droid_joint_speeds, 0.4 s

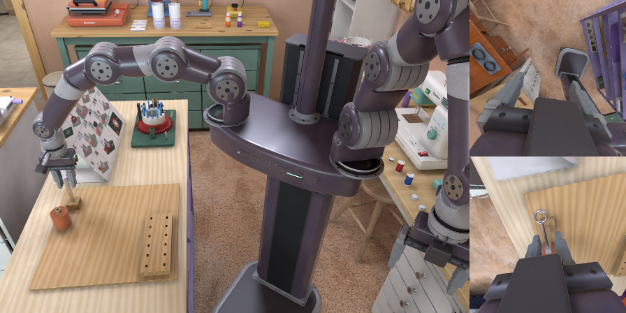R joints 56 69 13 58 0 40 86, 349 -611 932, 0 0 -100, -62 78 0, 30. L joints 43 11 9 128 0 32 -43, 273 388 1154, 0 0 -100, 0 -100 0, 94. Torso joints 873. Base. Camera 811 289 1738, -68 -40 -62, -53 85 3

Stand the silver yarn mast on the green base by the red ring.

[0.00, 0.01, -0.01, -0.01, 0.00, 0.02, 0.00, 1.00, 0.00, 0.00, 0.00, 0.00, 0.00, 0.00, 0.00, 0.00, 0.000, 0.000, 0.000, 0.000]
